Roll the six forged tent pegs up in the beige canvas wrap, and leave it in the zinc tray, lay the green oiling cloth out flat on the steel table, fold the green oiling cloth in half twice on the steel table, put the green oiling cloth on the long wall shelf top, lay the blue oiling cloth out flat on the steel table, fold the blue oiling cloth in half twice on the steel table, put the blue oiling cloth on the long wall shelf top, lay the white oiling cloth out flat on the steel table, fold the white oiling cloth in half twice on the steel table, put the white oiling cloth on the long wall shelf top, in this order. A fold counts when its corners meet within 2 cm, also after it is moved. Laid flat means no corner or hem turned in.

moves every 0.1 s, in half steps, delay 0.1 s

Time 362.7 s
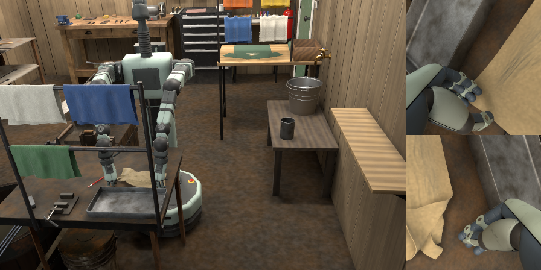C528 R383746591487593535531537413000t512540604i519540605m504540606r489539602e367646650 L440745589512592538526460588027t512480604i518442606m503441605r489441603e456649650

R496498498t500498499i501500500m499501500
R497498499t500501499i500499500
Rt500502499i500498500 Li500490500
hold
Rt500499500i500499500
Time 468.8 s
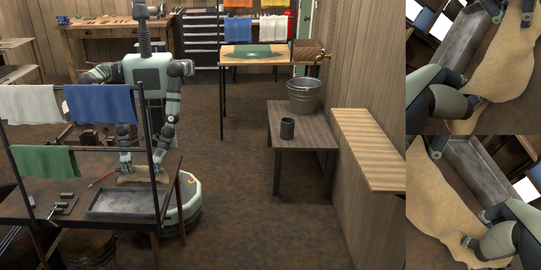C528 R402738608509600499505498400000t512536602i518548605m503546604r490549601e355636651 L433738605493600501547502588000t522455600i517447606m503458603r490457602e462627653

R502492524r500496499 L502492524
R503492526 L502494524
R501494527 L503496526
R502496529r500495498 L503498530
R503496530 L504498532
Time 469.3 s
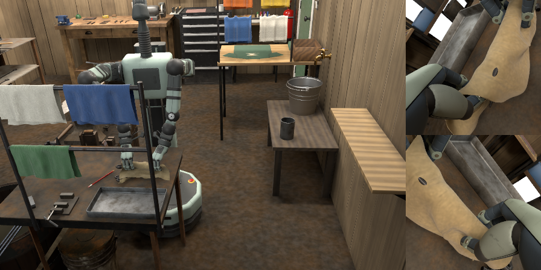C528 R402737614509600499505498400000t512536602i518548605m503546604r490549602e355635652 L433737611493600501547502588000t522455600i517447606m503458603r490457602e462625654

R504496535 L504498535
R505498536 L505498536
R503498537 L503500537
R503498533 L503500533
R501498527 L501500527500502500500
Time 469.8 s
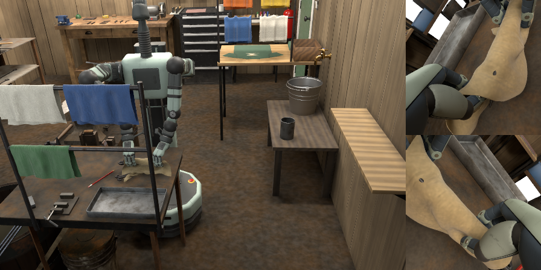C528 R403737622509600499505498400000t512536602i518548605m503546604r489549601e357634652 L434738619493600501547502588000t522455600i517447606m503458603r490457602e463623654

R502500520 L502500520
R502502512 L501502511
R501506506 L501508506
R499514503 L499516503
R499520503 L499520503
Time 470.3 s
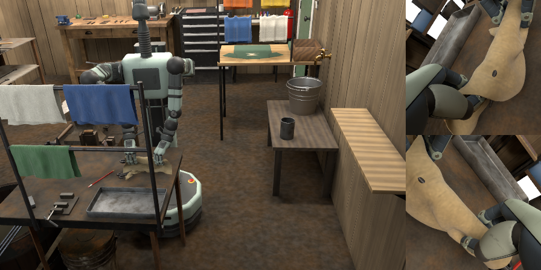C528 R404738626509600499505498400000t512536602i518548605m503546604r489549601e358635651 L435739623493600501548502588000t522455600i517447606m503458603r490457602e463624654

R499524503m501490495 L499524503
R501522502 L499522503
R501516502 L499516503
R498512501t506531480i498477488m501491495 L501510502t499477484i500527488
Rt504521490i499485493m501495497r501497499 Lt494487493i500520493m501502499r500498500
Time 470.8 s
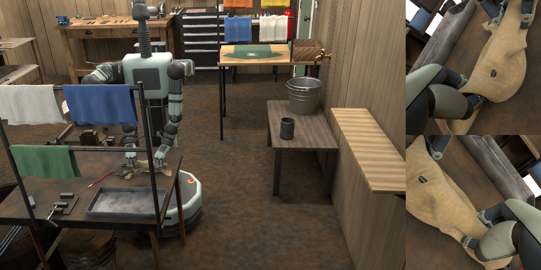C528 R404745626509600499505498400000t512536602i518547605m502546604r489549602e359641651 L435745623493600501548502588000t522455600i517447606m503458603r490457602e463630652

Rt502502500i499497499m501502500r501501500 Lt491506502i501509497m500495501r500494500
Rt501492502i500503500m501505501r500502500 L501500502t490517505i501502499m500490502r500492500
Rt500492502i498504501r500502500 Lt488519505i501502499m500491502
Rt500493501 Lt489517503i501502499m500493501
Rt500495501i499503500m500502500r500501500 Lt495509501i501500500m500497501r500497500
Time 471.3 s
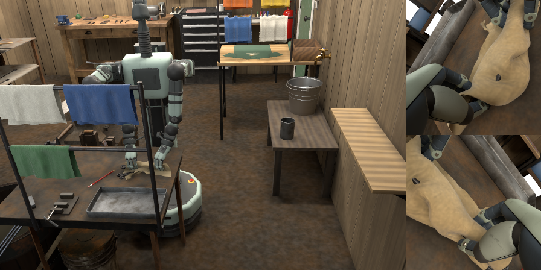C528 R404745626509600499505498400010t513528604i518551605m503550605r490552602e359641651 L435745623493600501548502588009t513471604i517449605m504449605r490450602e463630652

Rt500496500i500503500m500503500r500502500 Lt500503500i500497500m500498500r500497500
Rr500502500 Lt502499500
Rt500500499
Rt500499500i500502500m500502500r500502500 Lt501501500i500497500m500498500r500497500
Ri501503500m500503500r500502500 Lm500497500r500497500
